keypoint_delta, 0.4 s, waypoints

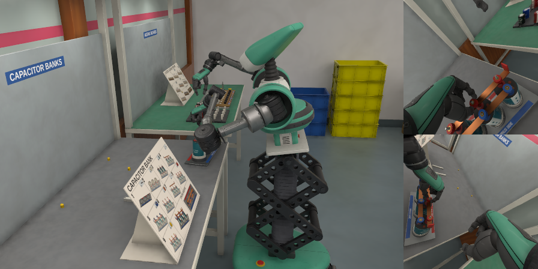R -20 503 1985, -2 100 -1, -86 -2 -50, 17, tips 15 25 124, 15 69 126, 6 44 74, -10 40 66, -21 39 59. L -21 626 1771, 1 100 1, 87 0 -50, 1, tips 5 -35 124, 25 -59 126, 7 -44 70, -9 -41 62, -22 -40 56. Base. Camera 784, -1 36 93, 100 3 0

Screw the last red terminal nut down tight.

R500500500503500501495500498t500500500i500500500m500500500r500500500l500501500 L500500499503500498495500503t496504500i504498500m500500499r500500499l500500500 B500499499
